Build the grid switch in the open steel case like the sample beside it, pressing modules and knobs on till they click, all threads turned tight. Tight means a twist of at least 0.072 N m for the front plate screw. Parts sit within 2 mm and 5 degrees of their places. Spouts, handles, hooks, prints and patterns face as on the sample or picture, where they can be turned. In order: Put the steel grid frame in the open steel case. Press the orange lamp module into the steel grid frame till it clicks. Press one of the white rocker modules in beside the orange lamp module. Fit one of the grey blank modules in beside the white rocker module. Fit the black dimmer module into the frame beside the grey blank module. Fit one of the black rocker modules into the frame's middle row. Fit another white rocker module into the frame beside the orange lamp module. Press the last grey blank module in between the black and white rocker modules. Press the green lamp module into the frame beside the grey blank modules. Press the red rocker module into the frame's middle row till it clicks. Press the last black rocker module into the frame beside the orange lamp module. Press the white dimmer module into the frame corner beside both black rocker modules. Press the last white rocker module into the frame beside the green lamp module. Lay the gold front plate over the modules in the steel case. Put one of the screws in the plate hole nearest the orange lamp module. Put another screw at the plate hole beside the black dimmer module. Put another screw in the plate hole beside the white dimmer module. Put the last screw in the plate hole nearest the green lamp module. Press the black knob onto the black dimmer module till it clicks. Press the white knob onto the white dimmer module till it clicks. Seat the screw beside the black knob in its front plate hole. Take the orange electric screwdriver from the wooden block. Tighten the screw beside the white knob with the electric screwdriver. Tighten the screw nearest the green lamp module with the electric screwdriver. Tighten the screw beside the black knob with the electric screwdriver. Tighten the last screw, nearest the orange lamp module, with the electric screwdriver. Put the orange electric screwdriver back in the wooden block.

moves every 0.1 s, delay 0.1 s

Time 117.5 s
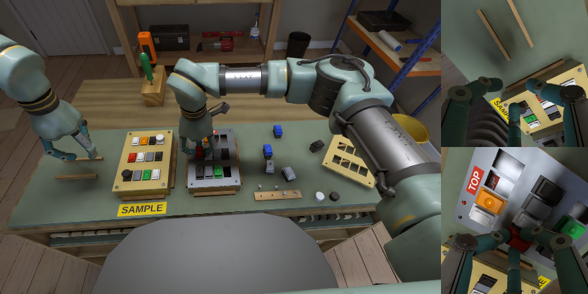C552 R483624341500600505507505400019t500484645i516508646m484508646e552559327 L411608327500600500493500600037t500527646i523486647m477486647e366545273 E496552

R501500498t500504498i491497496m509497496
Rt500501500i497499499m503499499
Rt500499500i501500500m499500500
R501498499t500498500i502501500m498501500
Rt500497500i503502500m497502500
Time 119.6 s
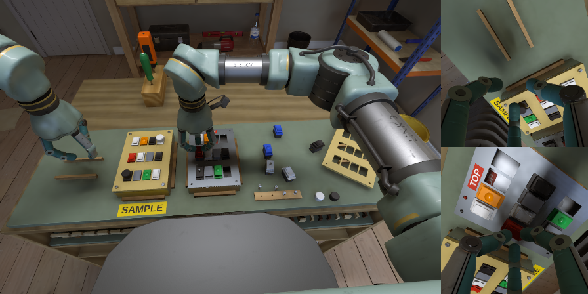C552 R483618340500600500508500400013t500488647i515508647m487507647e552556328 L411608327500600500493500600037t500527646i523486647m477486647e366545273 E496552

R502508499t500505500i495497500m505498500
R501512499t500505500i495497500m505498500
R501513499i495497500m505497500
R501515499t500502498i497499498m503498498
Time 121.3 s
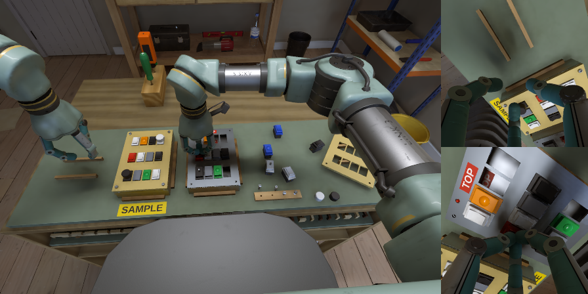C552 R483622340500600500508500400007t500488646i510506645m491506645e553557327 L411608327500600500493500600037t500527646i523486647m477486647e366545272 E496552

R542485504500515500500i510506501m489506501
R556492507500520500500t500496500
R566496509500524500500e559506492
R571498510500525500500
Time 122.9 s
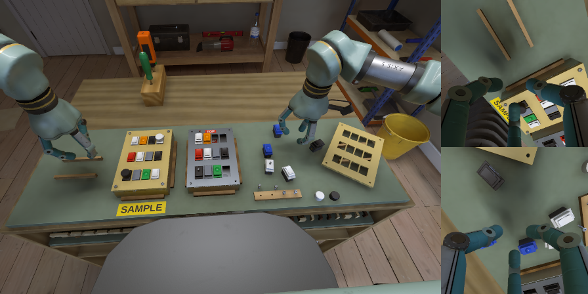C552 R560617352500600500422500438038t500473647i523513646m477514646e614557304 L410607327500600500493500600037t500527646i523486647m477486647e365545273 E496552

R555507506500520500500
R539514504500514500500
R522514502
hold
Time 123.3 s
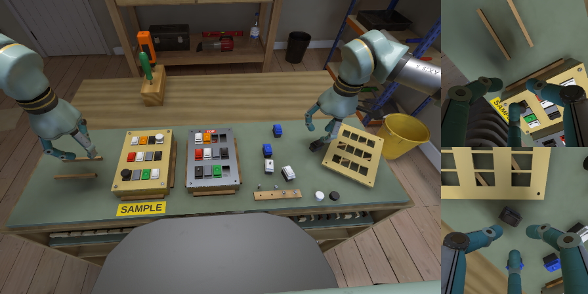C552 R576619354500600500410500456038t500473647i523513646m477514646e620558298 L410607327500600500493500600037t500527646i523486647m477486647e365545273 E496552

hold
hold
hold
hold
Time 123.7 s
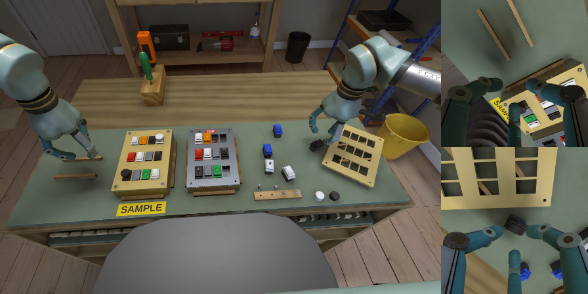C552 R578621354500600500410500457038t500473647i523513646m477514646e620559298 L410607327500600500493500600037t500527646i523486647m477486647e365545273 E496552

hold
R499499499
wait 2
R499508499
R499516499500498500500
R500522499
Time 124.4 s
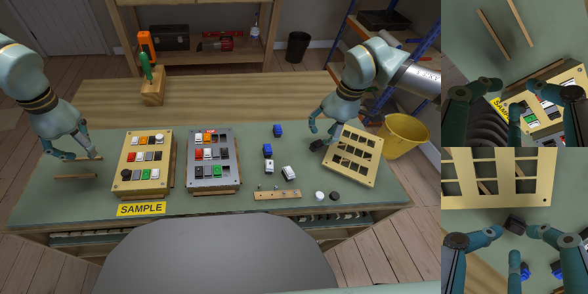C552 R578623354500600500410500457038t500473647i523513646m477514646e620560298 L410607327500600500493500600037t500527646i523486647m477486647e365545273 E496552

R500522500
R500519500500498500500
R500516500
R500510499
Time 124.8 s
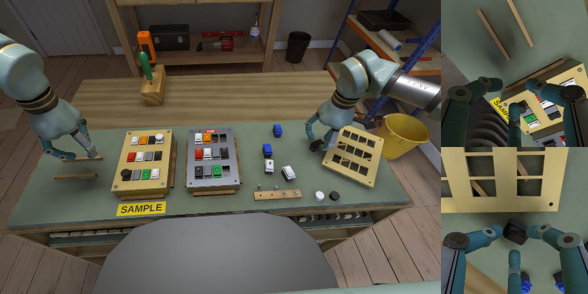C552 R577629355500600500411500455038t500473647i523513646m477514646e619563298 L410607327500600500493500600037t500527646i523486647m477486647e365545273 E496552

hold
hold
Rt500504500i497498500m503498500
Rt500505500i496498500m504498500
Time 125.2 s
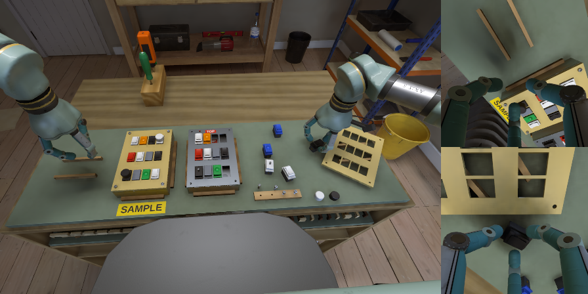C552 R577631355500600500411500454037t500474647i523513646m477513646e619564298 L410607327500600500493500600037t500527646i523486647m477486647e365545273 E496552

Rt500505500i496498500m504498500
Rt500505500i496498500m504498500
Rt500504500i496497500m504498500
Rt500502499i498499499m501499499
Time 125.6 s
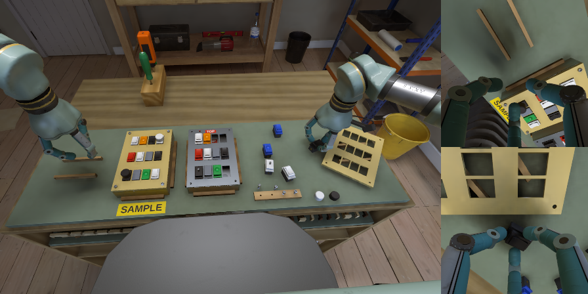C552 R577631355500600500411500454025t500480647i518511647m482511647e619564298 L410607327500600500493500600037t500527646i523486647m477486647e365545273 E496552

Rt500505498i494497497m506497497
Rt500507497i491495496m509494496
Rt500508497i490494495m511494495
Rm510495496
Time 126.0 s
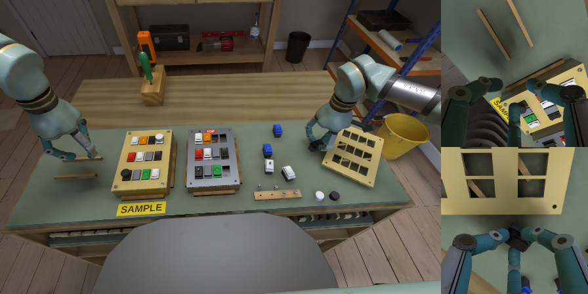C552 R578631355500600500411500454020t500484645i516509646m484509645e619564298 L410607327500600500493500600037t500527646i523486647m477486647e365545273 E496552

R500497499
R500485499i490496496
R499471499
R498456499
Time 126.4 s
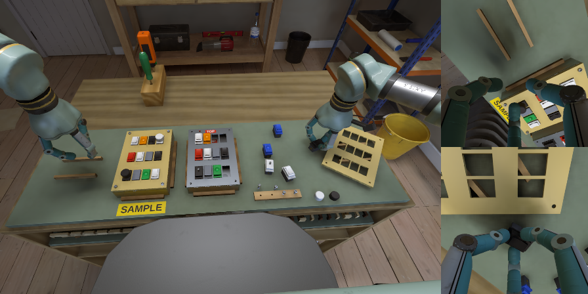C552 R578630355500600500411500454019t500484645i516508646m484509646e619563298 L410607327500600500493500600037t500527646i523486647m477486647e365545273 E496552

R493449499500499500500
R480456500501493500500
R466468500501486500500
R451482501501480499500
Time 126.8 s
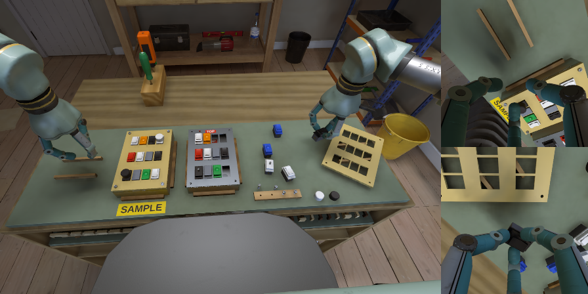C552 R573615355500600500413500450019t500484645i516509646m484509646e618556300 L410607327500600500493500600037t500527646i523486647m477486647e365545273 E496552

R443491501501476499500
R437496502501475499500
R436498501501474500500
R435498501501474500500
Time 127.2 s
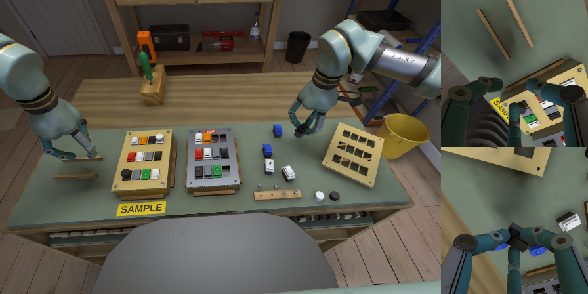C552 R555613356501600501429502430019t500484645i516509646m484509646e609554309 L410607327500600500493500600037t500527646i523486647m477486647e365545273 E496552

R436499501501474500500
R435499501501474500500
R436499502502474500500
R435498502502474500500
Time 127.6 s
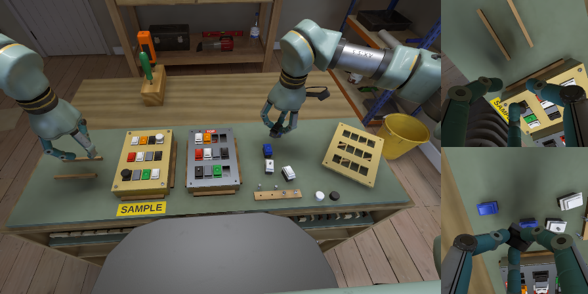C552 R536613356501600502450502413019t500484645i516509646m484509646e595554317 L410607327500600500493500600037t500527646i523486647m477486647e365545273 E496552

R436498502502474499500t500505498i490497496m510496496
R436498501502474499500
R436499501501474499500
R436499501501474500500
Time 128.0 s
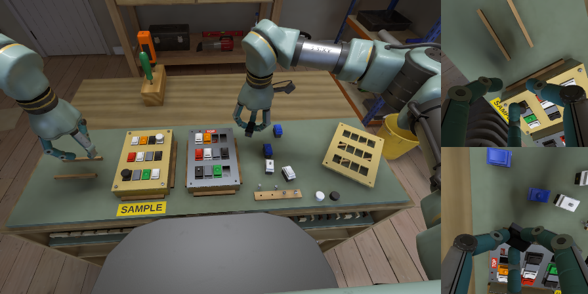C552 R516613357501600504476504403020t500484645i516509646m484509646e580552324 L410607327500600500493500600037t500527646i523486647m477486647e365545272 E496552

R437500501501474500500
R445504501501477500500
R455509501502481500500i490496495m511497495
R471516500501487500500
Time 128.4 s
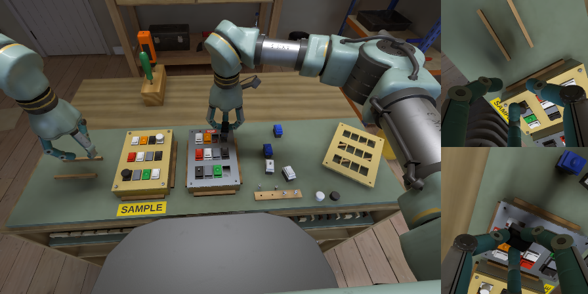C552 R498614357500600505501505400020t500484645i516509646m484509646e564552327 L410608327500600500493500600037t500527646i523486647m477486647e366545272 E496552

R484520499
R494517499
hold
hold
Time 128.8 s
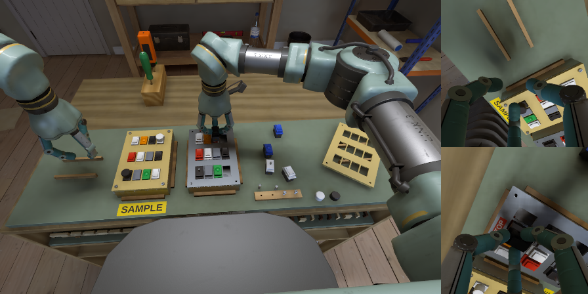C552 R494620357500600505507505400019t500484645i516509646m484509646e560555327 L411607327500600500493500600037t500527646i523486647m477486647e366545273 E496552

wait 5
R502498499
Ri489497495
R502498499
hold
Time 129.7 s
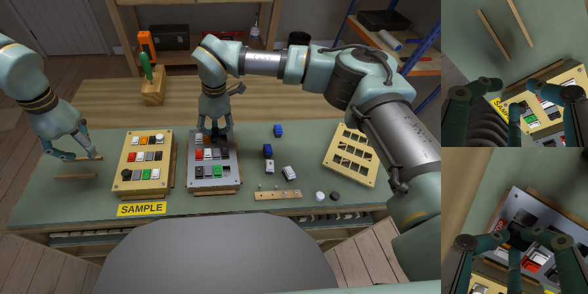C552 R494620357500600505507505400019t500484645i516509646m484509646e560555327 L410607327500600500493500600037t500527646i523486647m477486647e366545273 E496552

hold
R501499499
R501500500
R501502500
R501505500
R501507499
R501508499
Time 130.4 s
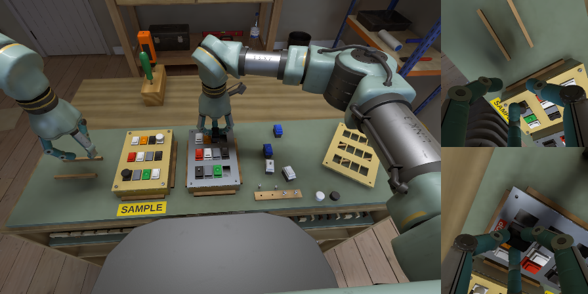C552 R494621358500600505507505400019t500484645i516509646m484509646e560556327 L410607327500600500493500600037t500527646i523486647m477486647e366545273 E496552

R501506498
hold
hold
hold
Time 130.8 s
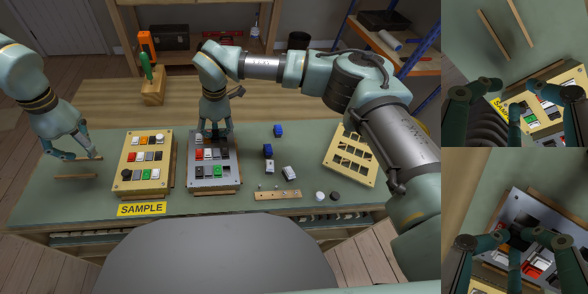C552 R494623358500600505507505400019t500484645i516509646m484509646e559557327 L411607327500600500493500600037t500527646i523486647m477487647e366545273 E496552

R501500499t500502499i494499498m506498498
Rt500501500i499500500m501500500
Rt500498500i501501500m499501500
R501499499t500497500i502501500m498501500
R501498499t500496500i503502500m497502500
Rt500496500i503502500m497502500
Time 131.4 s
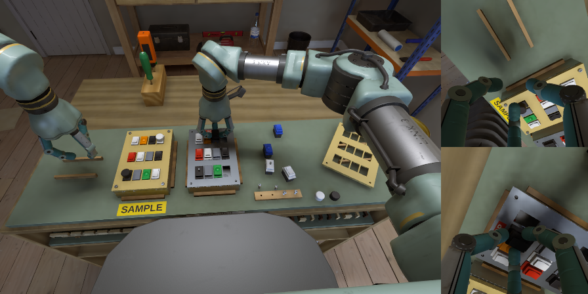C552 R494623358500600505507505400024t500482645i518510646m482510646e559557327 L411607327500600500493500600037t500527646i523486647m477486647e366545273 E496552

hold
R501497499t500497500
R501493499
R501487499t500497501
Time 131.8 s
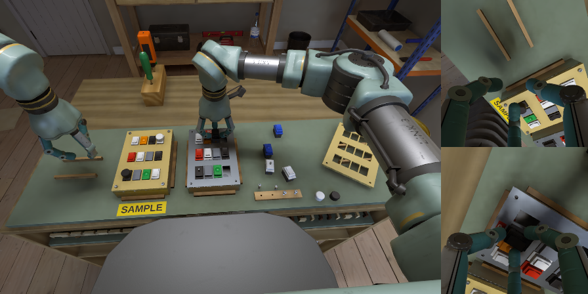C552 R494623358500600505507505400031t500477646i521512646m479512646e559557327 L411607327500600500493500600037t500527646i523486647m477487647e366545273 E496552

R501483499i501501501
R501483499500499500500t500502501i498499501m503499501
R502487498497499500500t500504500i497498500m503498500
R501491498495499500500t500505500i495497500m504498500
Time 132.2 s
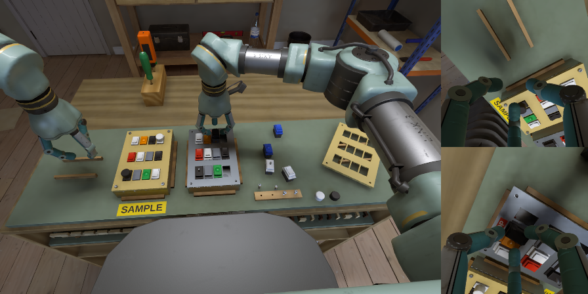C552 R494618358500600505508505400029t500478647i520511647m481511647e560554327 L411607327500600500493500600037t500527646i523486647m477486647e366545273 E496552

R501495498494500500500t500505500i495497500m504497500
R501497497t500504500i496498500m504498500
R501498496t500505500i495497500m504498500
R501499495t500505500i495497500m504498500
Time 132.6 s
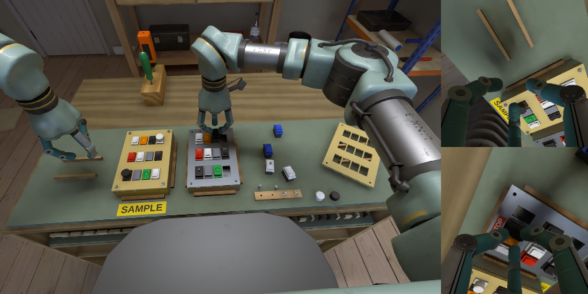C552 R494617357500600500508500400017t500484646i514508647m485509647e559553327 L410607327500600500493500600037t500527646i523486647m477486647e366545272 E496552

Rt500505500i495497500m504497500
R501501497t500505500i495497500m504497500
R501505498t500505500i495497500m505497500
R501509499t500505500i495497500m505498500
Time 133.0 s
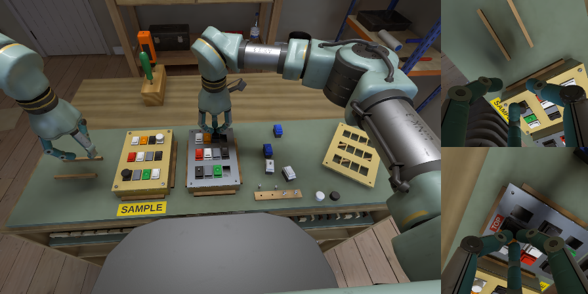C552 R494618356500600500508500400005t500490647i509505647m490506647e559554328 L410607327500600500493500600037t500527646i523486647m477486647e366545273 E496552

R501512499t500505500i495497500m505497500
R501513499t500504500i496498499m505497500
R502515499t500504498i495496497m505497497
R502517499t500505497i493495496m506496496
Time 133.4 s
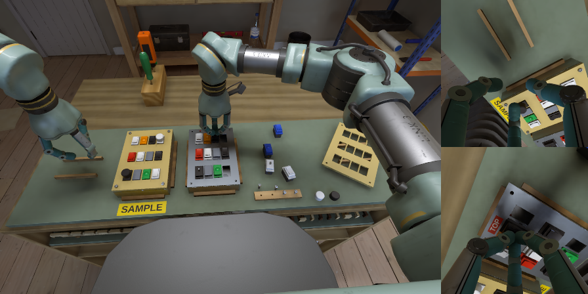C552 R494621356500600500508500400000t500493648i506504648m493504648e559555328 L410607327500600500493500600037t500527646i523486647m477486647e366545273 E496552

R502517500t500507496i491494495m508495495
R501519500t500509495i488492493m512493493
R501519500t500510495i486491492m513493492
hold
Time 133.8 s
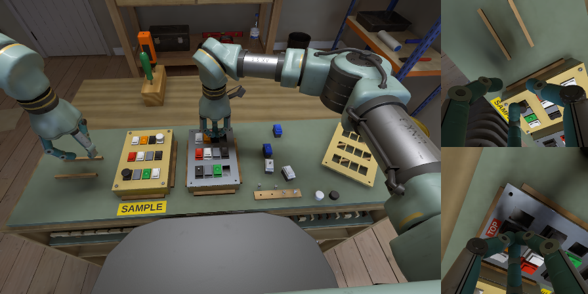C552 R494623357500600500508500400000t500494646i505504647m493504647e558557328 L410607327500600500493500600037t500527646i523486647m477486647e365545274 E496552

hold
hold
R501506500
R501498500i487492493m512493493
R501490500t500502498i494496496m505497496
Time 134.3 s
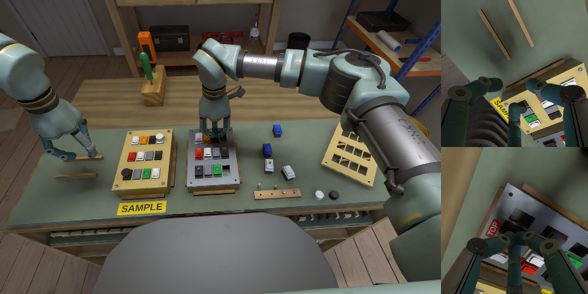C552 R494623357500600500508500400000t500494646i505504647m494504646e558557329 L410607328500600500493500600037t500527646i523486647m477486647e366545274 E496552

R502483499t500489500i508503499m493504499
R509479494501501500500t500481500i517509500m484509500
R519479488501502500500t500482501i517510501m484510501
R534485480500504500500t500489500i512507501m489507501
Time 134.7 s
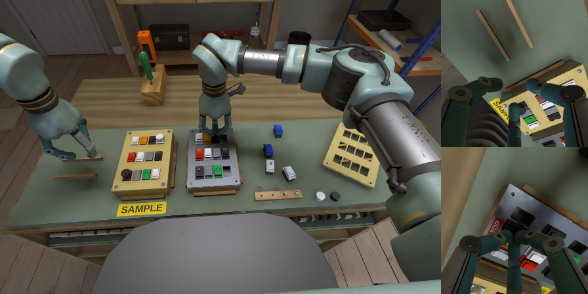C552 R495619356500600500508500400021t500480647i515509646m484509646e561554327 L411608327500600500493500600037t500527646i523486647m477486647e366545272 E496552

R546491474500506500500
R555496470500507500500e558505488
R559498468500508500500
R560499467500508500500
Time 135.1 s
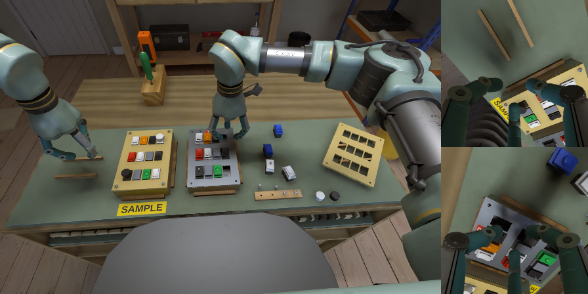C552 R508616349500600501502501400038t500473646i523513647m477513647e577554325 L411607327500600500493500600037t500527646i523486647m477487647e366545273 E496552

R560499466499508500500
R558500467499508500500
R555502469499508500500
R543509475
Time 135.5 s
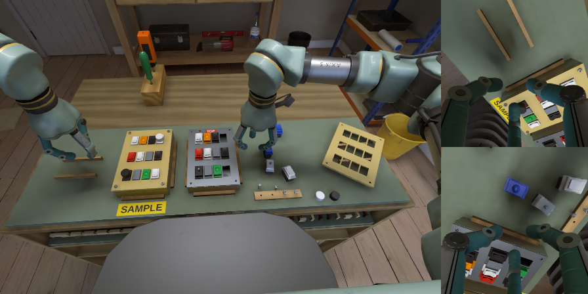C552 R526616339500600500493500400038t500473646i523513647m477514647e595555317 L410607327500600500493500600037t500527646i523486647m477486647e365545273 E496552

R529514483
R515514490
R507508496500501500500
hold
